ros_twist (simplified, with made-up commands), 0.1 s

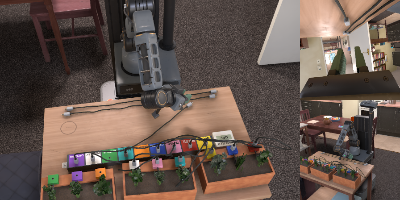R 399 160 858, -44 69 -57, -84 -54 -1, 24. Base. Camera 1196 -68 1886, -61 7 -79, 11 99 0

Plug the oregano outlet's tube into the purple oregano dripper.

twist: {linear: {x: -0.027, y: 0.058, z: -0.082}, angular: {x: 0.00, y: 0.00, z: 0.00}}
gripper: {position: 0.024}
cmd_vel: {linear: {x: 0.000, y: 0.000}, angular: {z: 0.00}}
